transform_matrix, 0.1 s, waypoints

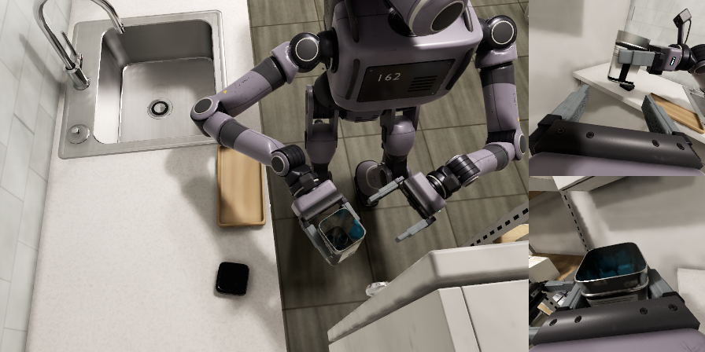R 567 -245 217, 88 45 -16, 45 -89 -1, 78. L 510 -126 165, 42 -90 -11, -90 -42 6, 94. Camera 799 -415 1063, -43 2 -90, 10 99 -2
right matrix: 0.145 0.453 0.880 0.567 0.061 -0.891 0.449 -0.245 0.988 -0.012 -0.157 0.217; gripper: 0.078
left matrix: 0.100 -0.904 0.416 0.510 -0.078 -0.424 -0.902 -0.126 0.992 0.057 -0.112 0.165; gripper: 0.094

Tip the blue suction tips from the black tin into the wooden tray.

right matrix: 0.137 0.456 0.879 0.538 0.054 -0.890 0.453 -0.295 0.989 -0.014 -0.147 0.204; gripper: 0.067
left matrix: 0.103 -0.903 0.417 0.510 -0.083 -0.426 -0.901 -0.126 0.991 0.058 -0.119 0.166
